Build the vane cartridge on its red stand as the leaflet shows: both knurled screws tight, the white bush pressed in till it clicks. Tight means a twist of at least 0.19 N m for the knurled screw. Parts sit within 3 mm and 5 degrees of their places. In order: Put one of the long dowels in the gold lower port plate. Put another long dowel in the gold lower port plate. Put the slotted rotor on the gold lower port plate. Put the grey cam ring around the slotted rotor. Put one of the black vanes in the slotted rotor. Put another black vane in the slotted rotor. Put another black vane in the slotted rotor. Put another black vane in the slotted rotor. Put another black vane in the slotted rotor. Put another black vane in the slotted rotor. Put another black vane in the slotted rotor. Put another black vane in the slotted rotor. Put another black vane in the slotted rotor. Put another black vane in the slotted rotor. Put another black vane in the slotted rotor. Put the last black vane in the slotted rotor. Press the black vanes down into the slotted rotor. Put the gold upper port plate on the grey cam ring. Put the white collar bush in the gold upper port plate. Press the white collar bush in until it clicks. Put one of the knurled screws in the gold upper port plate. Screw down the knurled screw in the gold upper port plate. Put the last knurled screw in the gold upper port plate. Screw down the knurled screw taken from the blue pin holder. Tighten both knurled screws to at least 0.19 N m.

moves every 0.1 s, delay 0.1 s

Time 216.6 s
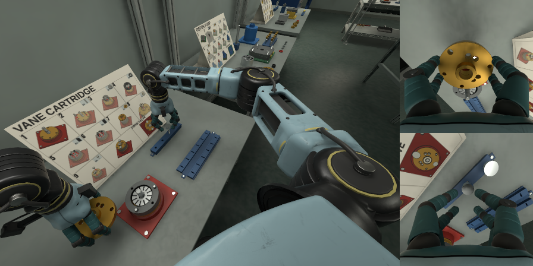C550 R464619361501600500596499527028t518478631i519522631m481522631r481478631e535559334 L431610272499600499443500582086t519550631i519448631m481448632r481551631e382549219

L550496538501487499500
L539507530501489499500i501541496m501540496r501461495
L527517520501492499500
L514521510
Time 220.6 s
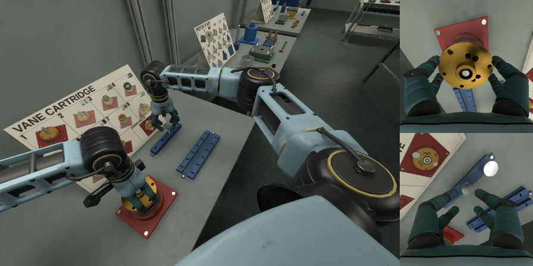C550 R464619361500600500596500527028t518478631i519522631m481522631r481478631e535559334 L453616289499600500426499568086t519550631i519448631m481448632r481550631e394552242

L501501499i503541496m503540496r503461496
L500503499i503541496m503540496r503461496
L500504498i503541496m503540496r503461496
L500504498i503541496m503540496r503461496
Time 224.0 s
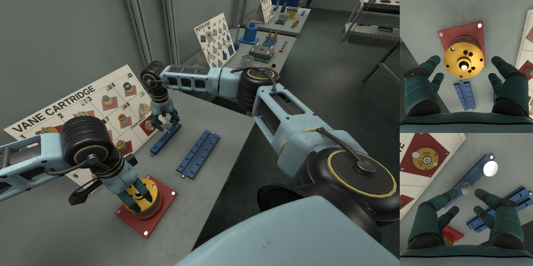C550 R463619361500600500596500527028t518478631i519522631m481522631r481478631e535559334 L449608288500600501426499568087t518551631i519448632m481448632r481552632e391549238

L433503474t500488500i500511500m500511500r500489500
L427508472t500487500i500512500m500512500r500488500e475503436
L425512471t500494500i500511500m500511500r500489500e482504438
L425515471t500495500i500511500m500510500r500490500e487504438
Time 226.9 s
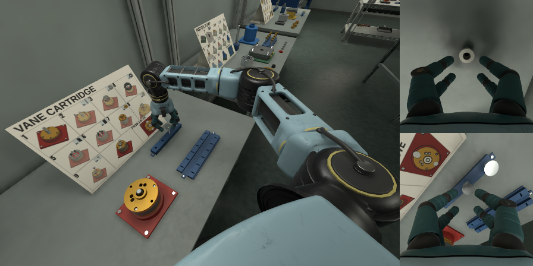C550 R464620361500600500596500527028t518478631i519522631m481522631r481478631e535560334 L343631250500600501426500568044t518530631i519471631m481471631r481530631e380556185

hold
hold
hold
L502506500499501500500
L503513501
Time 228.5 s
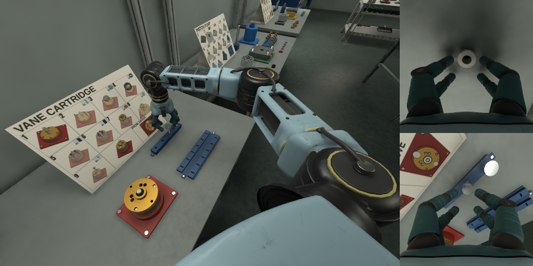C550 R464620361500600500596500527028t518478631i519522631m481522631r481478631e535560334 L344638251499600500427500569044t518530631i519471631m481471631r481530631e380558187

Lt500495500i500504500
Lt500496500i500504500m500504500r500495500
Lt500496500i500504500m500504500r500495500
Lt500495500i500504500m500504500
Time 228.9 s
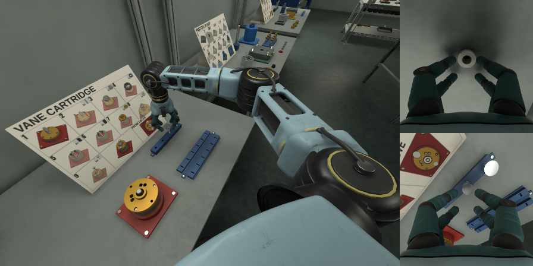C550 R464620361500600500596500527028t518478631i519522631m481522631r481478631e535560334 L344638251499600500427500569033t518524631i519475631m481475631r481524631e380558187

Lt500496500i500504500m500504500r500496500
Lt500501500i500499500m500504500r500496500
Lm500504500r500496500
Lm500504500r500496500
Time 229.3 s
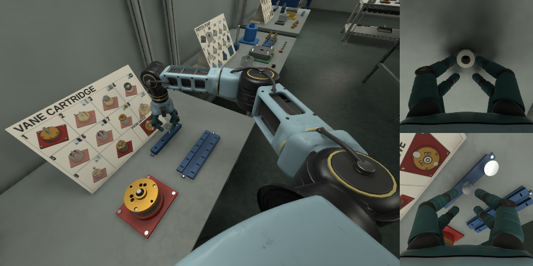C550 R464620361500600500596500527028t518478631i519522631m481522631r481478631e535560334 L344638251499600500427500569031t518522631i519476631m481480631r481519631e379558187

Lm500504500r500496500
Lm500504500r500496500
Lm500504500r500496500
Lm500504500r500496500
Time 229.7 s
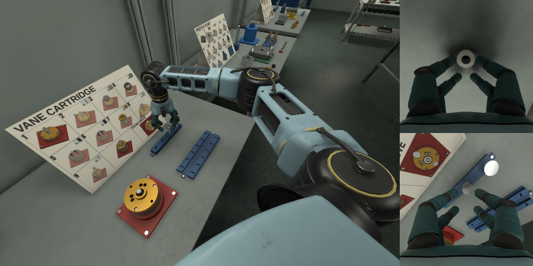C550 R464620361500600500596500527028t518478631i519522631m481522631r481478631e535560334 L344638251499600500427500569032t518523631i519475631m481484631r481515631e380558187

Lm500504500r500496500
Lm500498500r500496500
Lt500497499i500504499m500503499r500497499
Lt500493498i500511497m500509496r500492496
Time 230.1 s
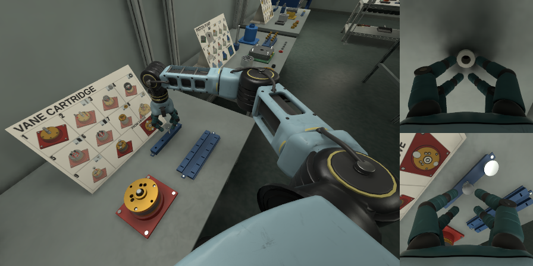C550 R464620361500600500596500527028t518478631i519522631m481522631r481478631e535560334 L344638251499600500427500569032t518523631i519475631m481487631r481511631e380558187

Lt500496500i500504500m500503500r500496500
Lt500502501i500498501m500502502
Lm500500502
Lm500502501r500498501
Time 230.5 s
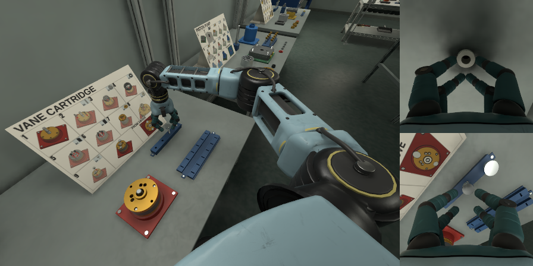C550 R464620361500600500596500527028t518478631i519522631m481522631r481478631e535560334 L344638251499600500427500569031t518522631i519476631m481490631r481506630e380558187

Lm500505500
hold
Lt500496499i500506499m500505498r500496498
Lt500491498i500513497m500510495r500489495
Lt500495500i500506500m500503500r500498500
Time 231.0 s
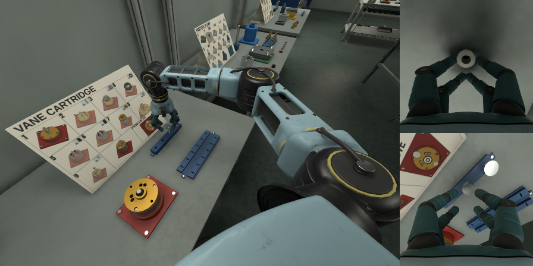C550 R464620361500600500596500527028t518478631i519522631m481522631r481478631e535560334 L344638251499600500427500569030t518522631i519477631m481493631r481506631e380558187

Lt500498500i500504499m500505498r500495498
Lt500494498i500511497m500511495r500489495
Lt500490496i500517494m500517491r500483491
hold
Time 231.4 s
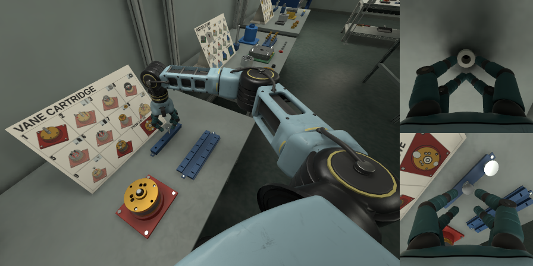C550 R464620361500600500596500527028t518478631i519522631m481522631r481478631e535560334 L344638251499600500427500569027t518521631i519478631m481494631r481505631e379558187

Lt500489497i500518494m500518491r500483491
Lt500490497
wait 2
L502491500
L505482501
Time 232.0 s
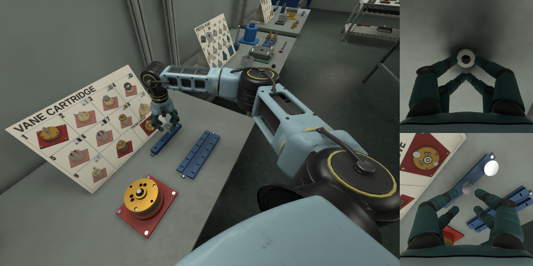C550 R464620361500600500596500527028t518478631i519522631m481522631r481478631e535560334 L344638251499600500427500569026t518520631i519478631m481494631r481505631e380558187

L518476506
L532475512
L549477518
L561479523500500499500
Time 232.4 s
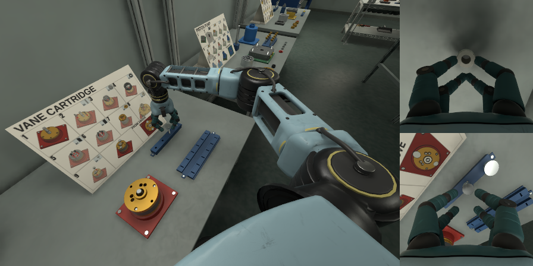C550 R464620361500600500596500527028t518478631i519522631m481522631r481478631e535560334 L350631253499600500427499569026t518520631i519478631m481494631r481505631e380557185

L569480526
L572481527
L573481527e496495520
L573481527e496494527
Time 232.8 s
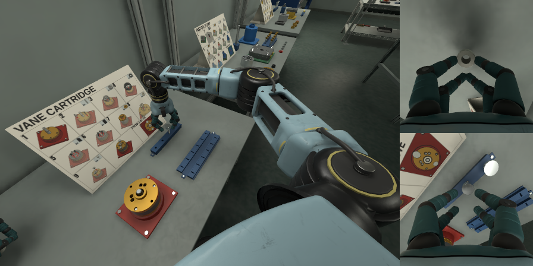C550 R464620361500600500596500527028t518478631i519522631m481522631r481478631e535560334 L372624262499600500427499569026t518520631i519478631m481494631r481505631e380555186

L574481527e496493533
L574481527
L574481527
L573481527
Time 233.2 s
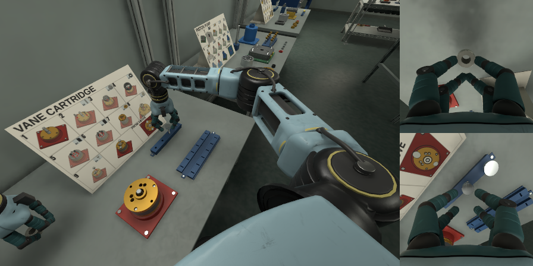C550 R464619361500600500596500527028t518478631i519522631m481522631r481478631e535560334 L396618271499600500427499569026t518520631i519478631m481494631r481505631e378553195

L573481527
L573482526
L574481526e516491561
L574482526e522490563
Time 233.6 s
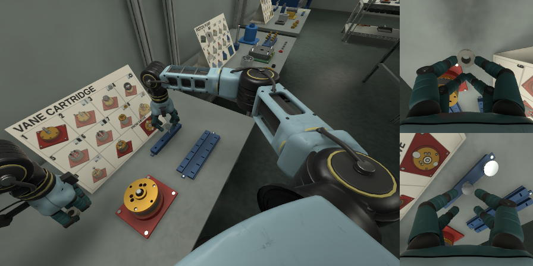C550 R464620361500600500596500527028t518478631i519522631m481522631r481478631e535559334 L420611280499600500427500569026t518520631i519478631m481494631r481505631e380552213

L573482527e528489563
L570485526
L563490522
L554495518
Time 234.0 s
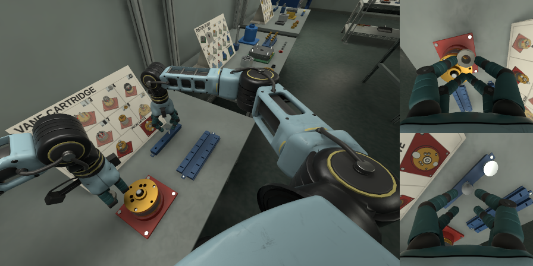C550 R463620361500600500596500527028t518478631i519522631m481522631r481478631e535560334 L444607289499600499427500569026t518520631i519478631m481494631r481505631e388549233

L539502513
L525507508
L512508504
hold
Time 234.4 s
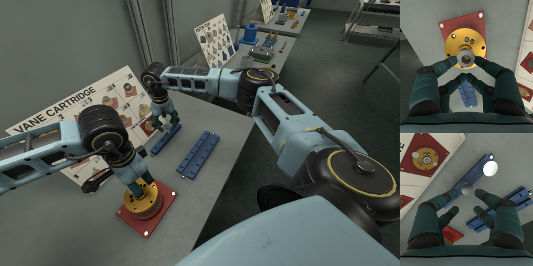C550 R463620361500600500596500527028t518478631i519522631m481522631r481478631e535560334 L456607293499600499427500569026t518520631i519478631m481494631r481505631e397549245

hold
hold
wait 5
L499500498
L499500497
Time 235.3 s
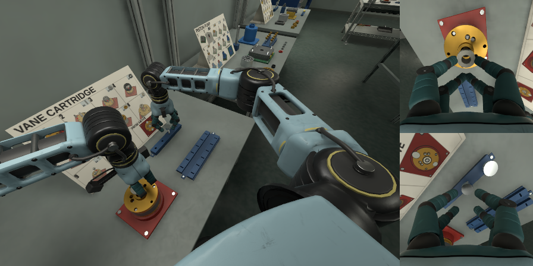C550 R463620361500600500596500527028t518478631i519522631m481522631r481478631e535560334 L457608294500600500427500569026t518520631i519478631m481494631r481505631e398549246

hold
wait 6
L501500499
L501501499
L501503499
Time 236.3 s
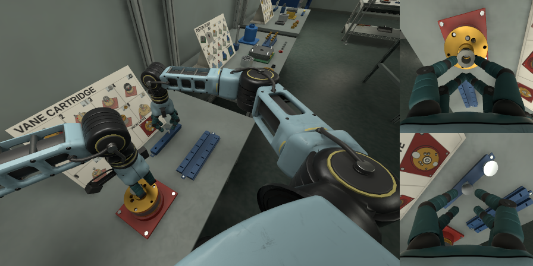C550 R463620361500600500596500527028t518478631i519522631m481522631r481478631e535560334 L457608293500600500427500569026t518520631i519478631m481494631r481505631e397549245

L501504499
L500505499
L500505499
L500505499
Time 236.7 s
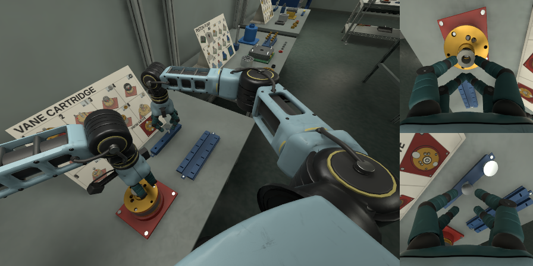C550 R463620361500600500596500527028t518478631i519522631m481522631r481478631e535560334 L457610294500600500427500569026t518520631i519478631m481494631r481505631e398550246

L500504498
hold
L500501498
hold
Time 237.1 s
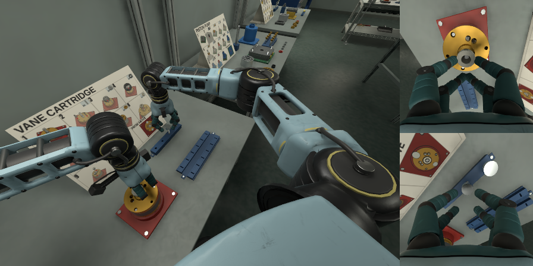C550 R464620361500600500596500527028t518478631i519522631m481522631r481478631e535560334 L457611293500600500427500569026t518520631i519478631m481494631r481505631e398551246

hold
L501501499t500485495i500525489m500524486r500476486
L501503499t500482493i500529486m500528482r500472482
L501505499i500530486
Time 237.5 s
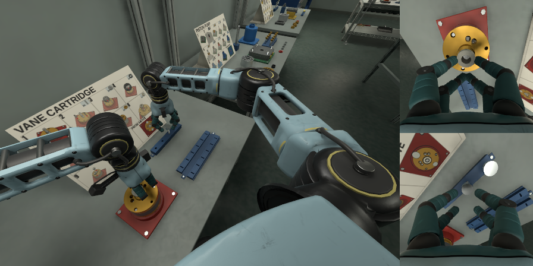C550 R464620361500600500596500527028t518478631i519522631m481522631r481478631e535560334 L457612293500600500427500569026t518520631i519479631m481495631r481505631e398551246

L500505499
L500506499
L500507498
L500508498
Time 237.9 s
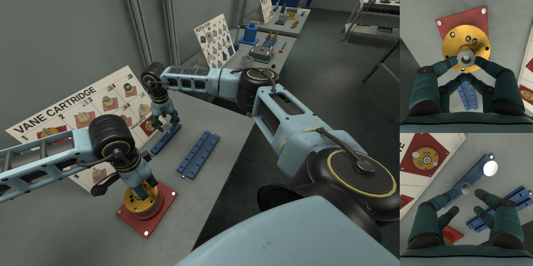C550 R463620361500600500596500527028t518478631i519522631m481522631r481478631e535560334 L457613294500600500427500569025t518520630i519479631m481495631r481505631e398551246

L500509498
L499510498
L499510498
L499507498t500487496i500522490m500529482r500472482
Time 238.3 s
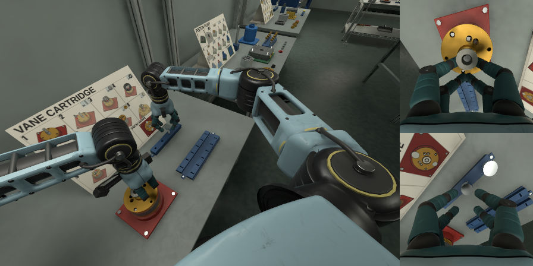C550 R463620361500600500596500527028t518478631i519522631m481522631r481478631e535560334 L457615294500600500427500569014t518515629i519485629m481495631r481505631e398552246

hold
L499500498
Lt500486495
hold
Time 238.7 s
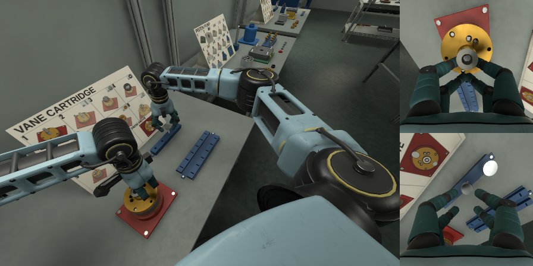C550 R463620361500600500596500527028t518478631i519522631m481522631r481478631e534560334 L457615294499600500427500569014t518516629i519486629m481495631r481505631e398552247

L499500498
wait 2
Lt500491496i500515493m500519489r500480489
Lt500498499i500504499m500505498r500495498
Lt500502500i500498500m500498500r500502500
